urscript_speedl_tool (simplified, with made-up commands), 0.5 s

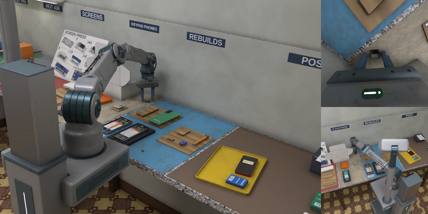R -45 756 1824, 1 100 0, -96 1 -27, 43. Base. Camera 771, 1 40 92, 100 -3 0

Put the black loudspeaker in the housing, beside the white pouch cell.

speedl(in_tool([0.001, 0.001, -0.018, 0.00, 0.00, 0.00]), a=5)
rq_move(203)
set_base([0.000, 0.000, 0.000])
